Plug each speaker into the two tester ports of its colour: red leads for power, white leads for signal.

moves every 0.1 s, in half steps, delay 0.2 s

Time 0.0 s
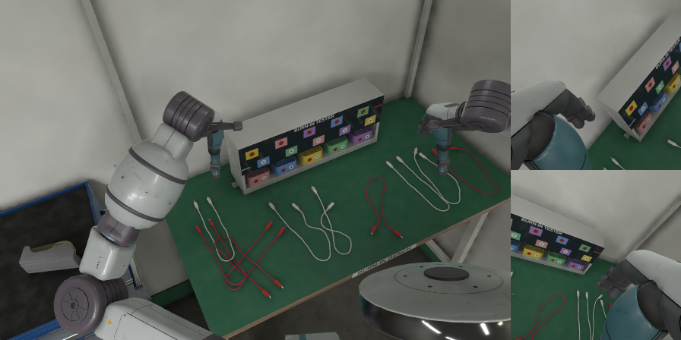C547 R592692445500600500497500600119t521486652i530630654m506630655e695680383 L455694452500600499504499400119t522514652i530370654m506370654e392704356

hold
Li499500500m500502500
Li497500500m500524498
Li495500500m500553482
Li493500499m502565454
Lm503547449
Lm502520465
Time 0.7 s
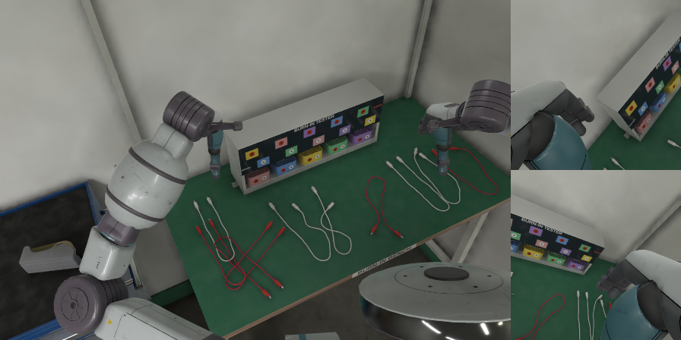C547 R592692445500600500497500600119t521486652i530630654m506630655e695680383 L455694452500600499504499400109t522514652i527370653m506399650e392704356

hold
Lm500502492
Lm500500494
Ri499500500m500498500
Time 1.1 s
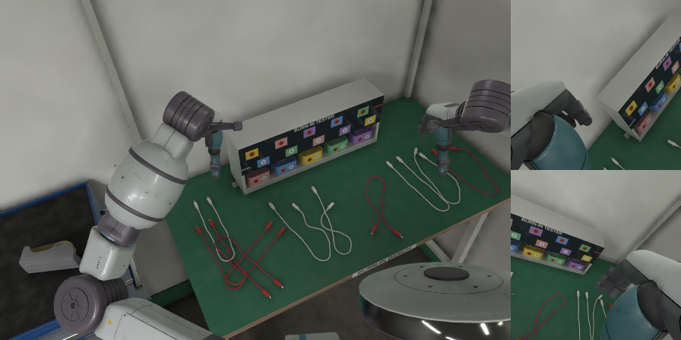C547 R592692445500600500497500600119t521486652i530630654m506630655e695680383 L455694452500600499504499400083t522514652i522374654m508445599e392704356

Ri497500500m500476498
Ri494500500m501446482
Ri493500499m502434454
Rm502453449
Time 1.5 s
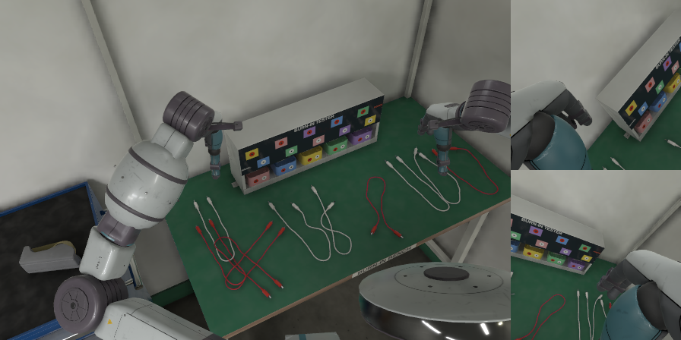C547 R592692445500600500497500600119t521486652i529630654m506623654e695680383 L455694452500600499504499400083t522514652i522374654m508445593e392704356

Rm502481464
Rm501495486
Rm500498492
Rm500500494
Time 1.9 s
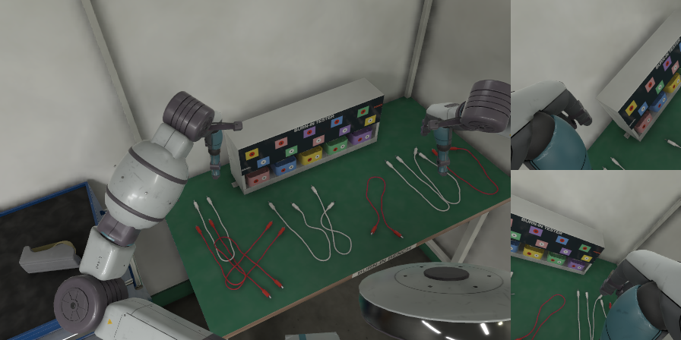C547 R592692445500600500497500600084t521486652i522626654m508555602e695680383 L455694452500600499504499400083t522514652i522374654m508445593e392704356

B503498505
B509492516
B518485533
B527478548
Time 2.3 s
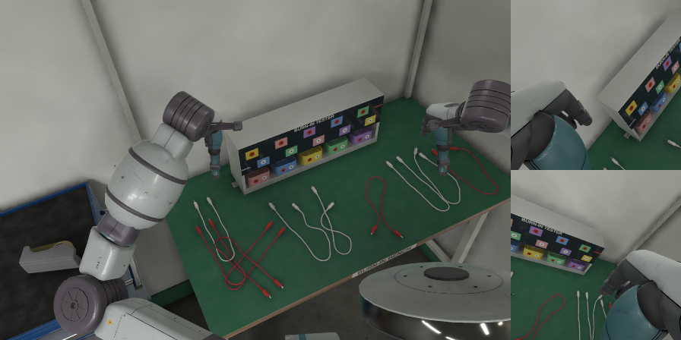C547 R592692445500600500497500600084t521486652i522626654m508555593e695680384 L454694452500600499504499400083t522514652i522374654m508445593e392704356

B535473560
B540470567
B542469571
B540470570
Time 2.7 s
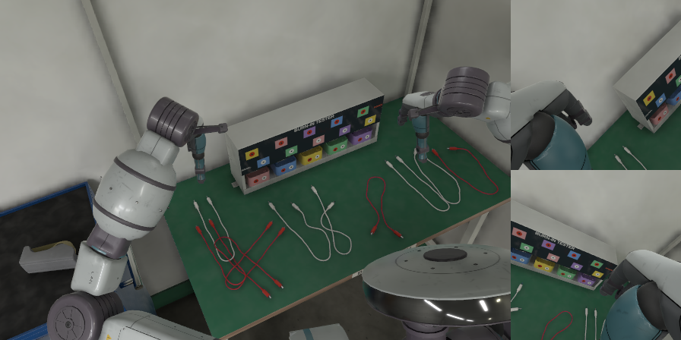C547 R579691459500600501484499599084t521486652i522625654m508555593e689680411 L442694448500600500517500401083t522514652i522374654m508445593e392704345

B537472565
B531476555
B524481542
B515488527
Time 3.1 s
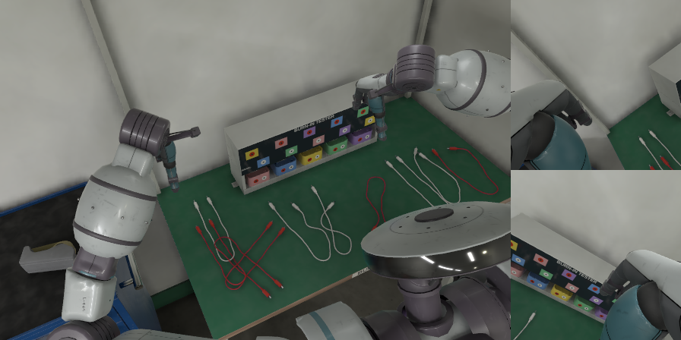C547 R554692479500600500465500594084t521486652i522625654m508555593e672680454 L422694441500600499536499407083t522514652i522374654m508445593e395704329

hold
hold
hold
hold
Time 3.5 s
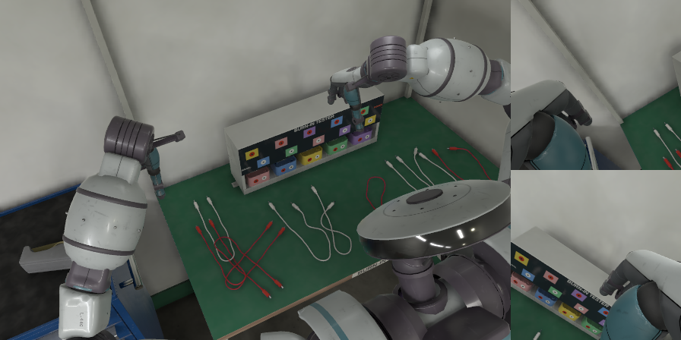C547 R542692486500600500456500590084t521486652i522625654m508555593e662680471 L414695436500600499544499410083t522514652i522374654m508445593e397704322

hold
hold
hold
hold
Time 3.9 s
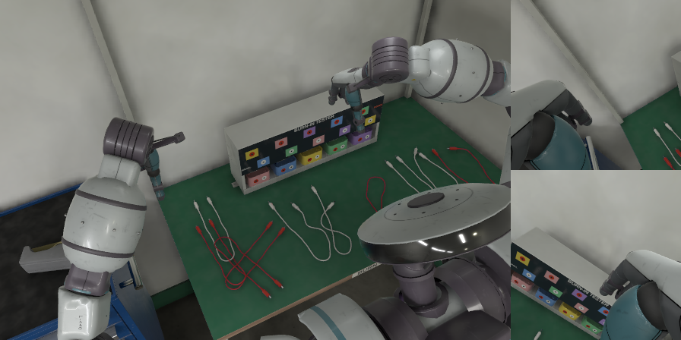C547 R543692484500600500457500590084t521486652i522625654m508555593e662680470 L414694435500600499544500410083t522514652i522374654m508445593e396704322

hold
R500496500 L500496500
R500488500e493504505 L500488500e501502510
R500476500e489502509 L500476500e502500516
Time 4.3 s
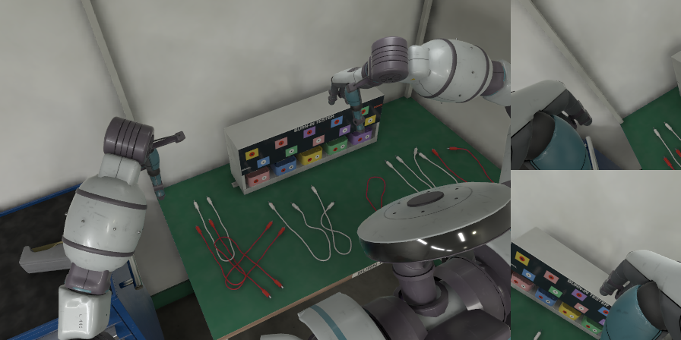C547 R543692485500600500457500590084t521486652i522625654m508555593e662680470 L414694435500600499544499410083t522514652i522374654m508445593e397704322

R500464498e487492508 L502464500e503490519
R500454498502500500500e489480505 L502454498e505478519
R502446498e488472502 L500446498e505472519
R502444498e488466502 L500444498e505468519
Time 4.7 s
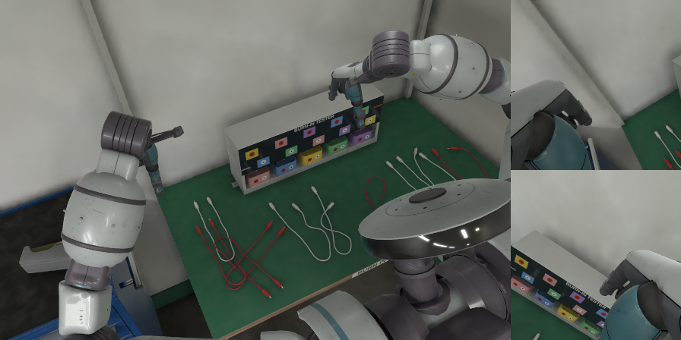C547 R543687484500600500457500590084t521486652i522625654m508555593e660679472 L414689435500600500544500410083t522514652i522374654m508445593e397703325

R500450500e492464499 L500450500502500500500e507464509
R500452500e494460497 L500452500e505462507
R500456500e496464497 L500456500e505464507
R500454500e497462495 L502454498e505464507
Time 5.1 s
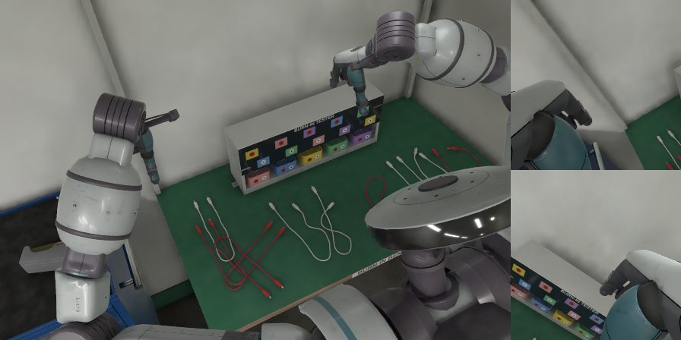C547 R543675484499600501457499590084t521486652i522625654m508555593e658673472 L415677435500600500544500410083t522514652i522374654m508445593e398696329

R500456500e499462496 L500456498e505462505
R500458498502500500500e501462494 L500458500500500502500e506464503
R500460498e501462492 L500460500e506462499
R500454498e501456490 L500454500e508458501
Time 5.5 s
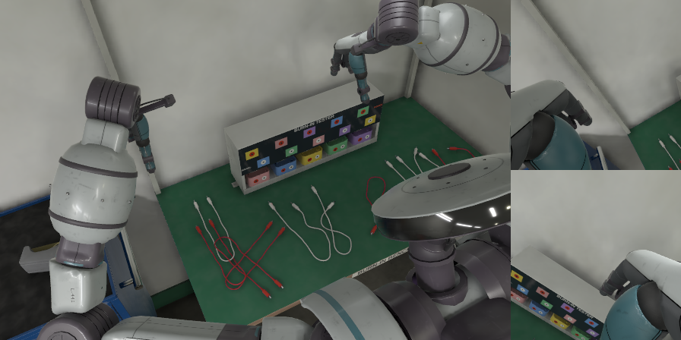C547 R543665484500600501457499590084t521486652i522625654m508555593e657664471 L415668435500600501544500410083t522514652i522374654m508445593e399689330

R500452498e502454488 L500452498e508456499
R500452498e504452486 L502452498e509454495
R500452500e504452486 L502452498e511454495
R500452500e504452482 L500452500502500500500e511454495
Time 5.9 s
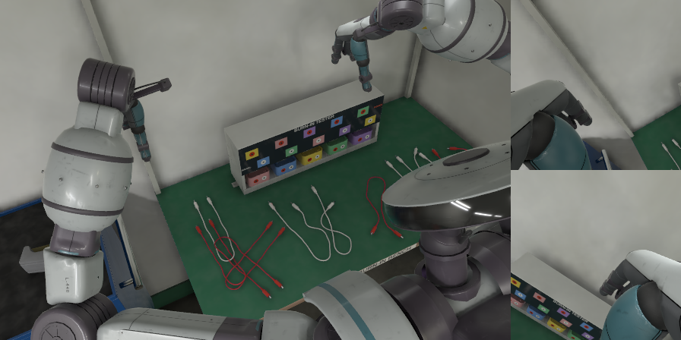C547 R543656484499600502457498590084t521486652i522625654m508555593e657655469 L415658435499600501544501410083t522514652i522374654m508445593e401680330

R500456500e504454482 L500456500e513456496
R500460500e505456480 L500460500500500500500e515460496
R500464502e507458477 L500464502e517460496
R499474504e508462475 L497476504498500500500e519464491
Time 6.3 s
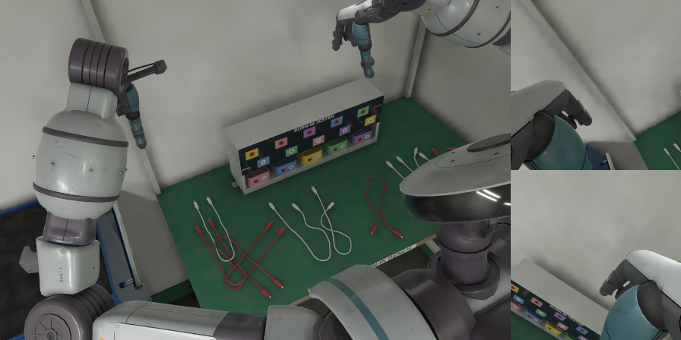C547 R543646484500600502457498590084t521486652i522625654m508555593e658645466 L415648434499600501544501410083t522514652i522374654m508445593e403670329

R497490504498500500500e507474479 L499492504e517478494
R497504506e501492490 L497504506498500500500e512496502
R497514506498500500500e498508500 L497514506e505510509
hold
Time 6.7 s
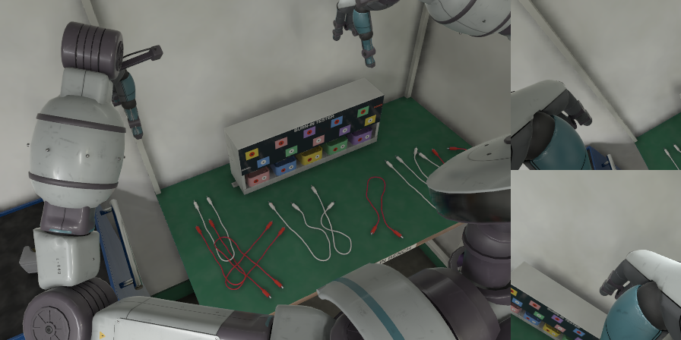C547 R543639484500600501457499590084t521486652i522625654m508555593e659637461 L415642435500600500544501410083t522514652i522374654m508445593e407663328

hold
L501490496500500500500
L503494494
hold
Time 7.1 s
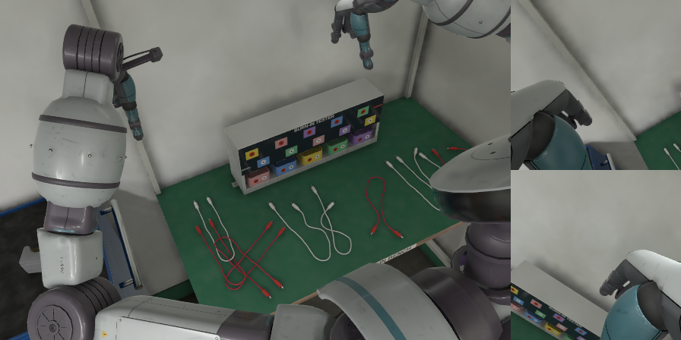C547 R543642485500600500457500590084t521486652i522625654m508555593e659638461 L414644436500600499544499410083t522514652i522374654m508445593e407664329

R498498500498500502500
R494504499495502503500
R490506497495504507500
R487508492493504509500
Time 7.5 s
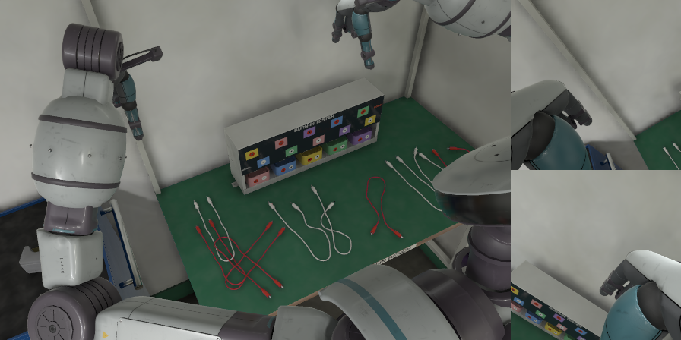C547 R543642484499600500457500590084t521486652i522625654m508555593e659638461 L415644435500600499544499410083t522514652i522374654m508445593e408664329

R485510490488504512500e506506499
R482516487486506516500e508508497
R480518487483508518500e508512497
R476518486479508519500e508516499
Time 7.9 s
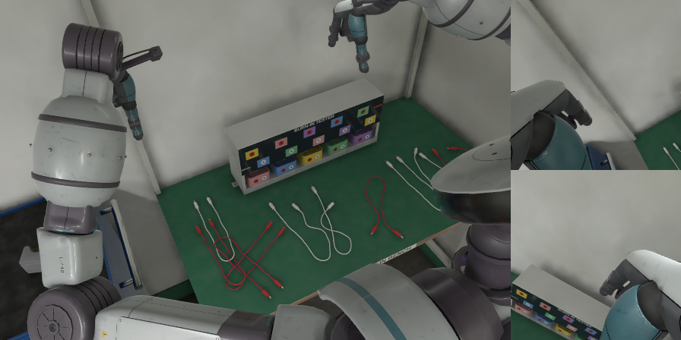C547 R540644483493600494459503591084t521486652i522625654m508555593e659640461 L414644435500600499544499410083t522514652i522374654m508445593e407664329

R474518484477510523500e510518499
R470520482472512524500e510522499
R469518477468516526500e510524497 L500496500
R469516477466518528500e513524496
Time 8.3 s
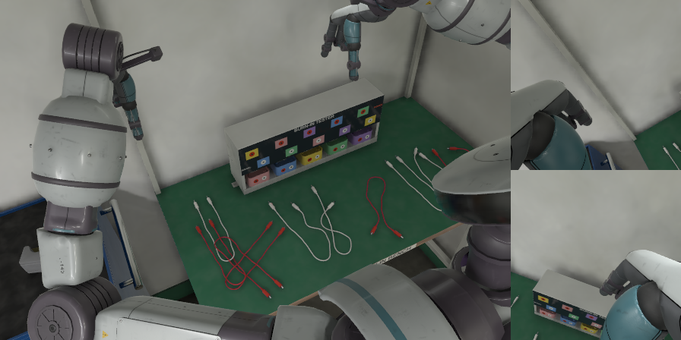C547 R534648479478596481464511593084t521486652i522625654m508555593e661643461 L414644435500600499544499410083t522514652i522374654m508445593e407664329

R469518475462518529500e517526494
R467516475455520530500e517528494
R467510477451524530500e517530494
R469508479447526529500e517530494
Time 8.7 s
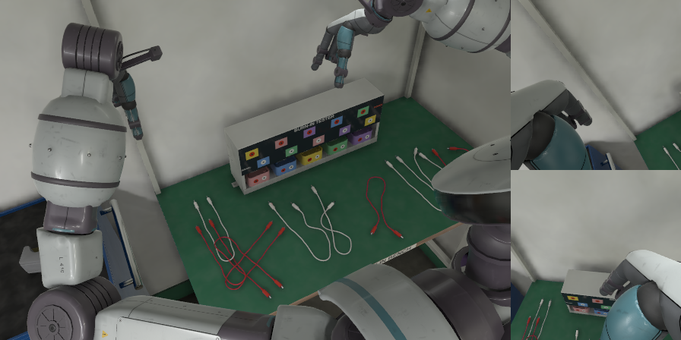C547 R526651474458582462472527592084t521486652i522625654m508555593e663648460 L414644435500600499544499410083t522514652i522374654m508445593e408664329

R471506480443526530500e519534493
R472500484439528530500e521534491
R475496488435532529500e522532489
R480496495430534526500e522532489
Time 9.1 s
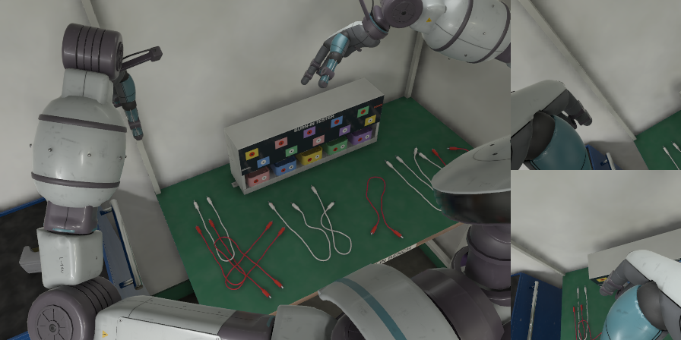C547 R518652469434553446479555581084t521486652i522625654m508555593e666654459 L414644436500600499544499410083t522514652i522374654m508445593e408664329

R484494500426534526500e522534489
R487494508422534525500e522534487
R490494517418534523500e522532485
R497496524414534522500e522532485
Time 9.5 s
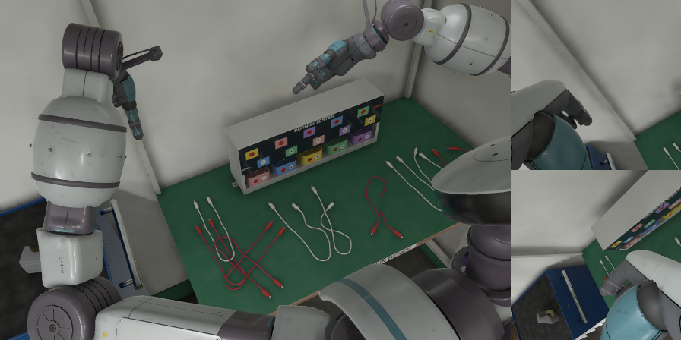C547 R513649467415511449481585550084t521486652i522625654m508555593e670661457 L414644435500600499544499410083t522514652i522374654m508445593e407664329

R502502531410534522500e525532483
R507510539406534519500
R511510548404532519500
R515520553402532519500
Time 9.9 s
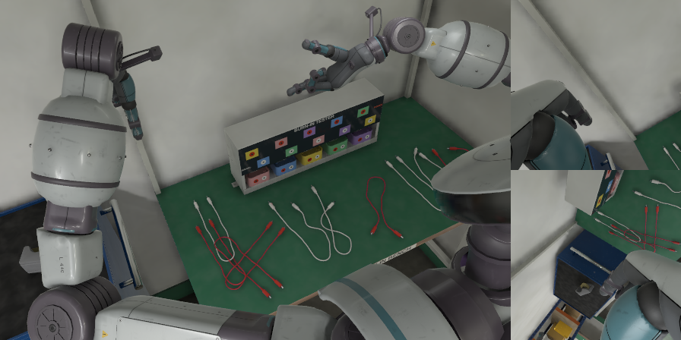C547 R511647473406472478472596497084t521486652i522625654m508555593e675667454 L414644435500600499544499410083t522514652i522374654m508445593e407664329

R520530557400532518500
R526536560398532518500
R530546561398530520500
R534554561398530522500e523532477
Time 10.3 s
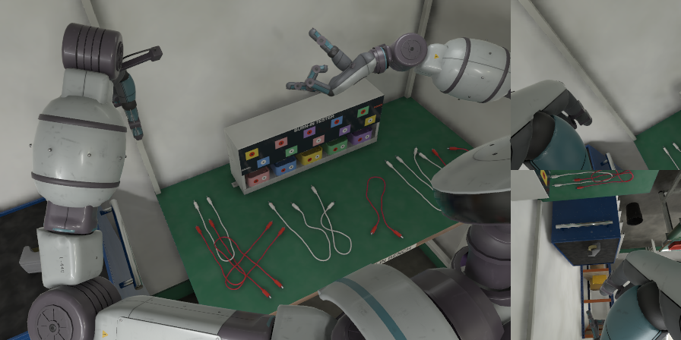C547 R515650486412461527453569445084t521486652i522625654m508555593e680673450 L414644435500600499544499410083t522514652i522374654m508445593e407664329

R540562562398530524500e524534475
R542568558400530524500e526528475
R547574555402530525500
R549580551403530527500
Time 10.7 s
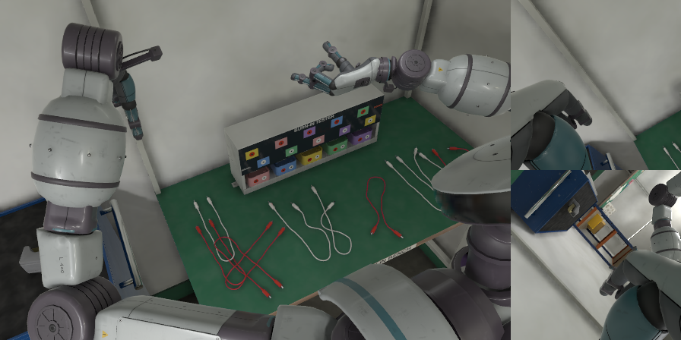C547 R523662501427485567431508428084t521486652i522625654m508555593e686678445 L414644435500600499544499410083t522514652i522374654m508445593e408664329

R552584548405532529500
R555588542409534530500e524520475
R557590536413536530500e524514475
R558592530417538533500e523512477
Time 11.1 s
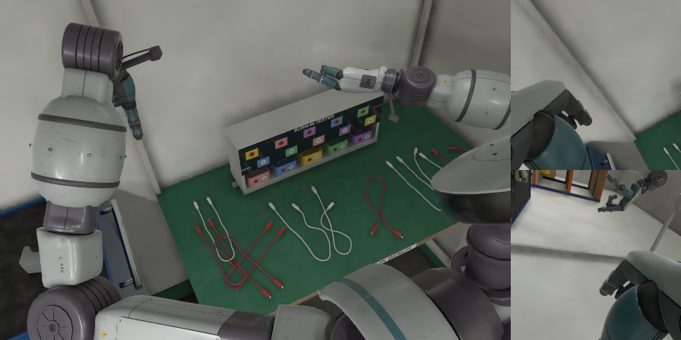C547 R534680513443526578423450460084t521486652i522625654m508555593e691682440 L414644435500600499544499410083t522514652i522374654m508445593e407664329

R561592527419538531500
R563594523423540532500
R564588519429542530500e519508478
R565592511433544529500e519504480
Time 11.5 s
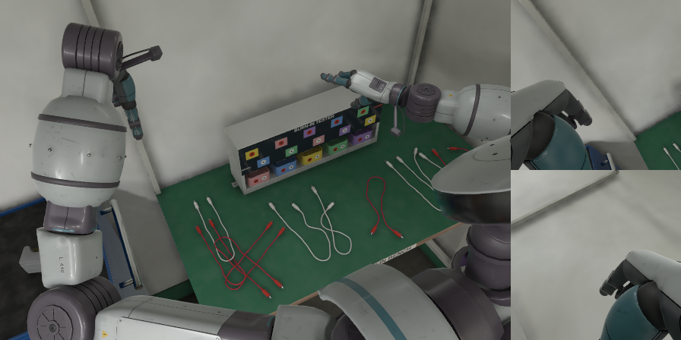C547 R547702519452560564435427520084t521486652i522625654m508555593e696685436 L414644435500600499544499410083t522514652i522374654m508445593e407664329

R566588507440544528500e519502480
R564588501444544524500e517504482
R565580499448544523500e514502484
R563578495451544521500e514502484
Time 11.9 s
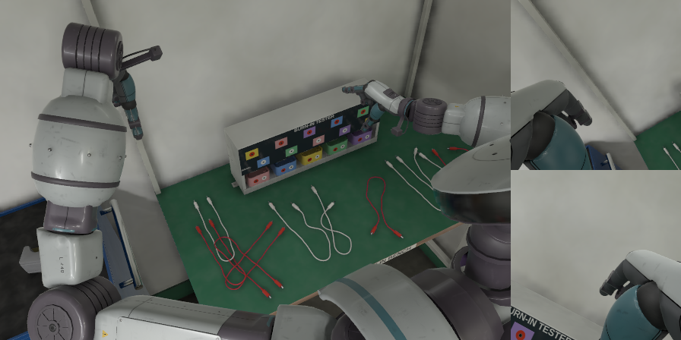C547 R561721521452576544466438571084t521486652i522625654m508555593e700686431 L414644435500600499544499410083t522514652i522374654m508445593e407664329

R564574493455542520500e514502484
R560568488461540517500e512500486
R559566486466540513500e512500490
R555558485468538512500
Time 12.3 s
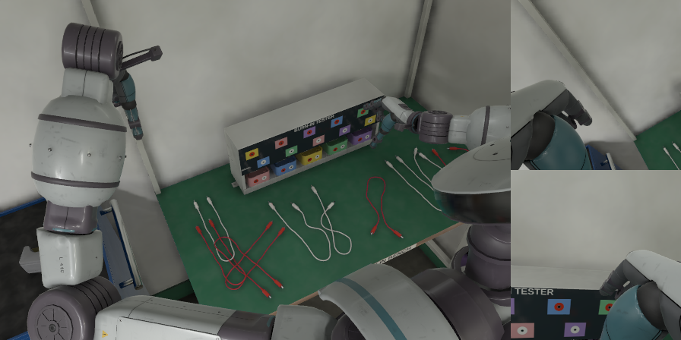C547 R574738520450581530501466594084t521486652i522625654m508555593e704686427 L414644435500600499544499410083t522514652i522374654m508445593e408664329

R551554483470536510500
R547544484477534509500
R543540484479530507500
R539538483481526505500
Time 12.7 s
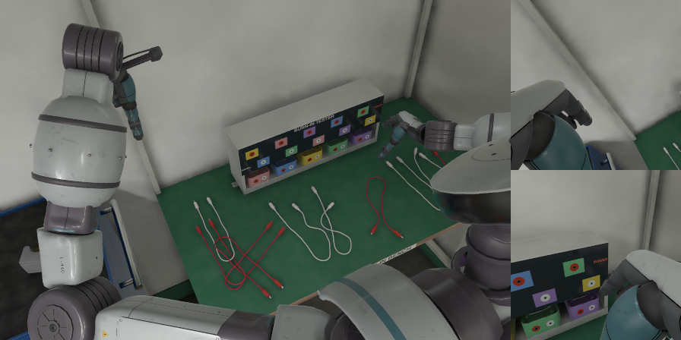C547 R586751516449582524530491595084t521486652i522625654m508555593e706687424 L414644435500600499544499410083t522514652i522374654m508445593e407664329

R534532487485522504500
R530528488488520502500
R524522489490516503500
R518514490492512501500
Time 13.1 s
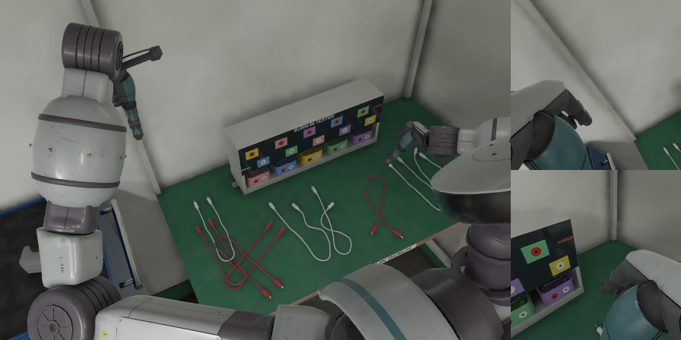C547 R595759513449583523549505587084t521486652i522625654m508555593e708687422 L414644435500600499544499410083t522514652i522374654m508445593e407664329

R511508493494508501500
R506504497e500494502
Re500494502
hold
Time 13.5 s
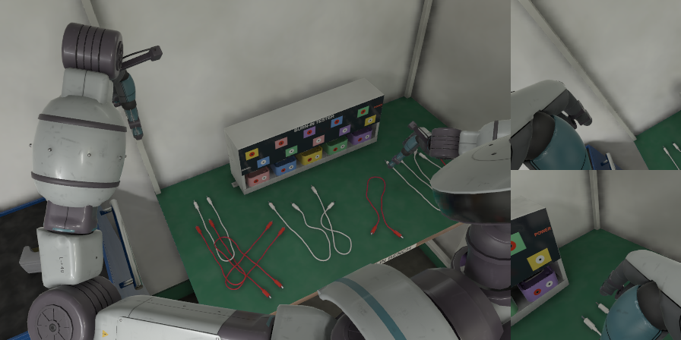C547 R599763511450583523556511582084t521486652i522625654m508555593e708687422 L414644435500600499544499410083t522514652i522374654m508445593e407664329

hold
hold
R500502502500502498500t500502501i499497501
R500504502500504498500t500505501i500494500
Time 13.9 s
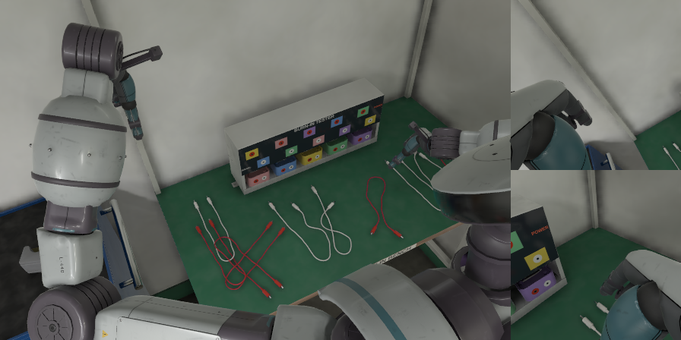C547 R599763511450583523557512581084t521486652i522625654m508555593e709686422 L414644435500600499544499410083t522514652i522374654m508445593e407664329

R500506502500504498500t500509501i500491500
R500508502500504498500t500511501i500491500
R499510504501504496500t500511501i500491500
R499512504499506494500t500507499i500490500
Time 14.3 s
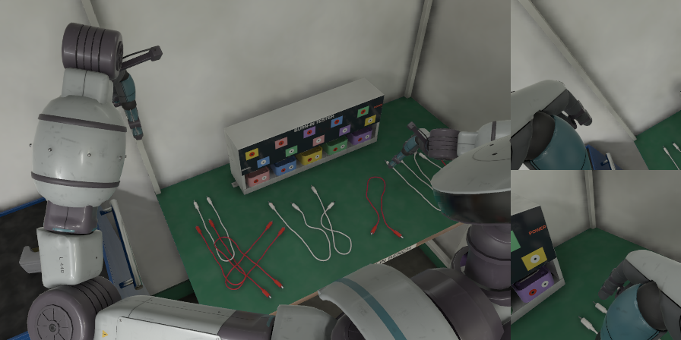C547 R599764511451584524559511580073t521492653i522616655m508555593e708687422 L414644435500600499544499410083t522514652i522374654m508445593e407664329

R499512504499508494500t500505499i500490496
R501514504499510494500t500506499i501490490
R501518506499510494500t500509500i502490486
R499520508499510492500t500509498i503491485
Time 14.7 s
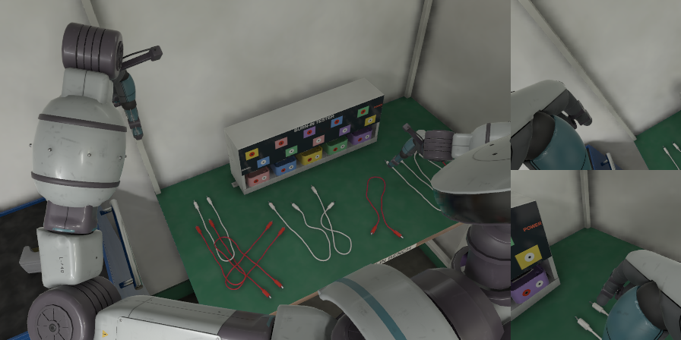C547 R600766512456586526563509577055t522503654i522603652m508555593e705690424 L414644435500600499544499410083t522514652i522374654m508445593e407664329

R499522508499512490500t501510491i502491490
R499524508499514490500t502511484i501491496
R501526508497516490500t502510482i501491499
R501526508497516490500t501509488i501490500
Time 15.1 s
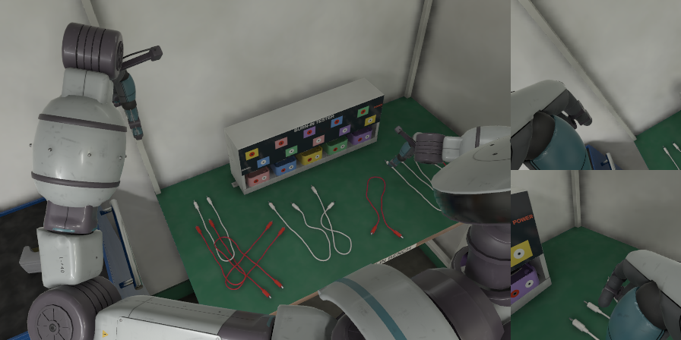C547 R600771514463588529570506572035t523517648i525590635m508555593e701695426 L414644435500600499544499410083t522514652i522374654m508445593e407664329

R501526510497516490500t500509495i501495500e465524517
R501524510497516490500t500509499i501496500
R499524510497516490500i500498500
R499528506495514489500t500507500
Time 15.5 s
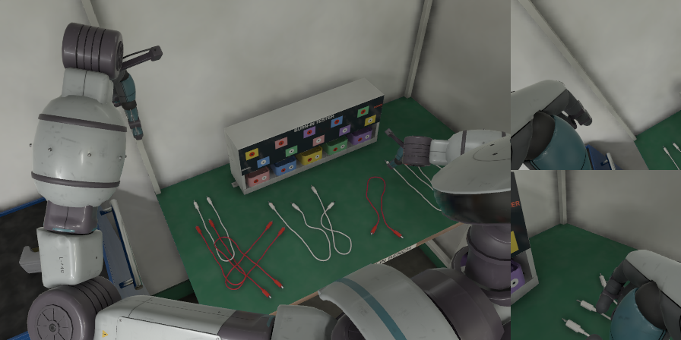C547 R600776515471591530577503564020t524528633i526580635m508555593e694702429 L414644435500600499544499410083t522514652i522374654m508445593e408664329

R499524508495514491500t500502500
R499518508497512492500t500502500
R499516506497510494500t500503500
R501516504497510494500t500500499i500498499
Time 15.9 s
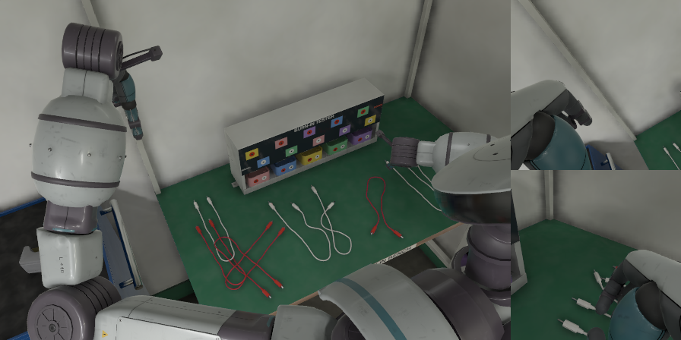C547 R601781517482594530584499555010t524536633i526578635m508555593e687707432 L414644435500600499544499410083t522514652i522374654m508445593e408664329

R499514506497510494500t501502498i501496498m500500497
R499514504499508494500t500501500i500499500m500500501
R499510504499506496500t500501500i500499500m500500501
R502508502498506498500t500501501i500502501
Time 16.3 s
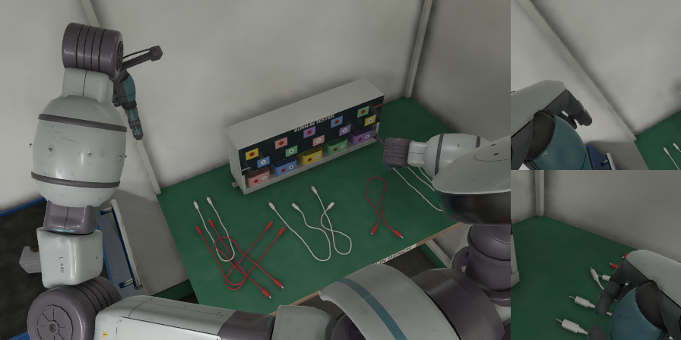C547 R601785519488595529587496549007t524538632i527576634m508555591e681711433 L414644435500600499544499410083t522514652i522374654m508445593e408664329

R500506502
R500506502498504498500
hold
hold
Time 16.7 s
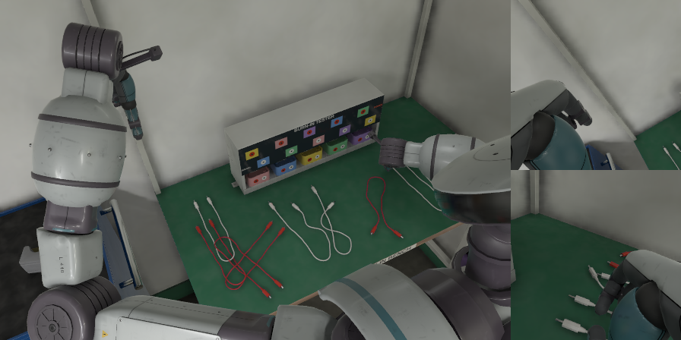C547 R601786519491595529589495546007t525539633i527577635m508555593e679712434 L414644435500600499544499410083t522514652i522374654m508445593e408664329

hold
hold
R497504508
R492510515
R487518522
